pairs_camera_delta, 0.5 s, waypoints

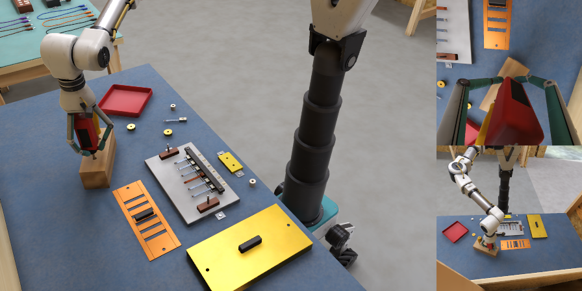R -349 7 1040, 0 75 67, -99 7 -8, 28, tips 0 -22 198, 17 9 198, -18 9 198. Base. Camera 808, 0 -75 -67

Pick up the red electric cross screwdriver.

position x=+0 y=-4 z=-3 rotation rx=+0.0 ry=+0.0 rz=+0.1 grip=-13 thumb thumb_x=+0 thumb_y=+1 thumb_z=+0 index index_x=-1 index_y=+0 index_z=+0 middle middle_x=+1 middle_y=+0 middle_z=+0 | base forward=+0 left=+0 turn_left=+0.0
